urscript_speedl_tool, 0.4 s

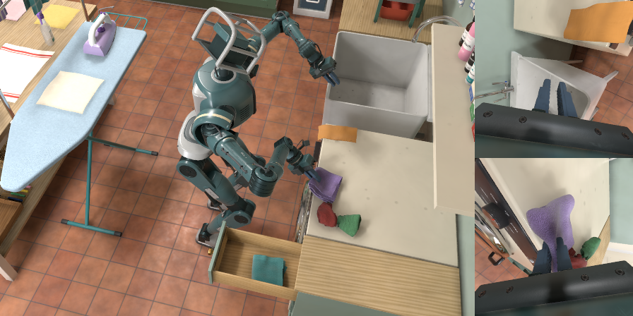R 335 1568 1110, 69 65 -32, 59 -76 -27, 10. L 444 1428 1542, 67 72 -19, -69 70 19, 14. Base. Camera 2458, 0 79 61, 100 0 0

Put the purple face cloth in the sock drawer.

speedl(in_tool([0.020, 0.088, -0.018, -0.05, 0.00, -0.02]), a=5) # right
rq_move(255) # right
speedl(in_tool([0.000, 0.000, 0.000, 0.00, 0.00, 0.00]), a=5) # left
rq_move(223) # left
set_base([0.000, 0.000, 0.000])
